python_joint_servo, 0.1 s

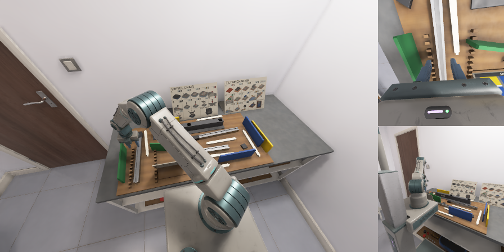R joints -37 54 7 81 -8 45 48, 508 403 142, 0 0 -100, -1 -100 0, 44. Torso joints 606. Base. Head -11 49. Camera 0 135 855, 64 -13 -76, -20 -98 0
arm.servo_j([-0.652, 0.950, 0.126, 1.419, -0.139, 0.781, 0.833])
arm.gripper.move(0.044)
torso.move(0.606)
base.move(0.000, 0.000, 0.000)
head.move(-0.199, 0.859)

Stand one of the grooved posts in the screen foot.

arm.servo_j([-0.659, 1.012, 0.118, 1.401, -0.142, 0.736, 0.836])
head.move(-0.197, 0.859)
